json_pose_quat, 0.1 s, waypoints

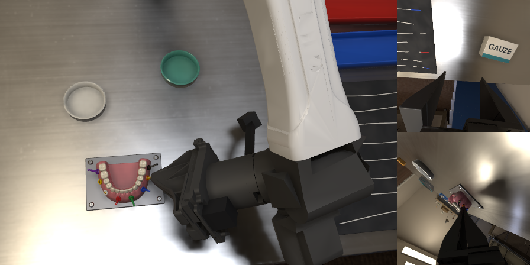R 424 -280 35, 8 -83 -56, 48 52 -71, 2. L 399 297 115, -2 2 -100, 1 100 2, 75. Camera 566 -287 564, -36 10 -93, 1 99 11
{"right": {"position": [0.424, -0.280, 0.035], "rotation": [0.150, 0.199, 0.860, -0.446], "gripper": 0.002}, "left": {"position": [0.399, 0.297, 0.115], "rotation": [0.012, -0.004, -1.000, -0.011], "gripper": 0.075}}

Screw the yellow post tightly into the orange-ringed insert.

{"right": {"position": [0.426, -0.279, 0.040], "rotation": [0.136, 0.172, 0.868, -0.445], "gripper": 0.013}, "left": {"position": [0.399, 0.296, 0.115], "rotation": [0.012, -0.005, -1.000, -0.010]}}
